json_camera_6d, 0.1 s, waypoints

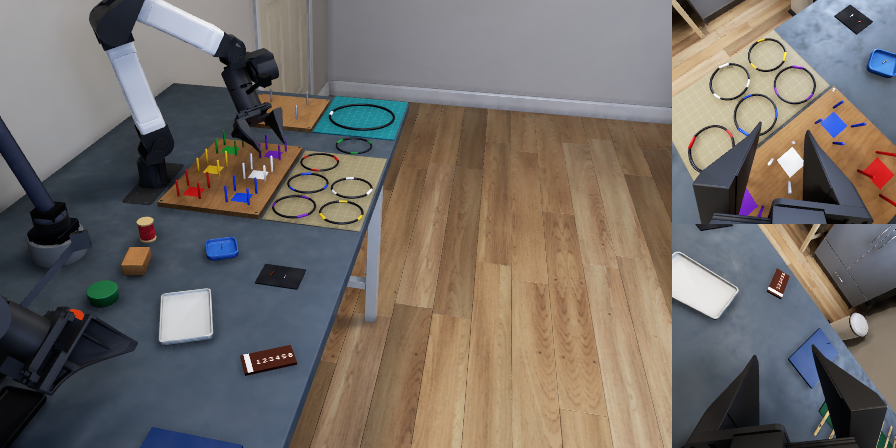R -287 155 825, 69 54 48, 62 -10 -78, 69. L -144 -178 1381, 40 92 1, -87 38 -31, 56. Camera 690, 0 -85 -53
{"right": {"position": [-0.287, 0.155, 0.825], "rotation": [0.373, -0.833, 0.409, 0.620, -0.104, -0.778], "gripper": 0.069}, "left": {"position": [-0.144, -0.178, 1.381], "rotation": [0.293, -0.116, -0.949, -0.868, 0.384, -0.315], "gripper": 0.056}}

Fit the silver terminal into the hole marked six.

{"right": {"position": [-0.278, 0.149, 0.825], "rotation": [0.289, -0.808, 0.514, 0.696, -0.191, -0.693], "gripper": 0.067}, "left": {"position": [-0.130, -0.178, 1.365], "rotation": [0.094, -0.017, -0.995, -0.932, 0.350, -0.094], "gripper": 0.044}}
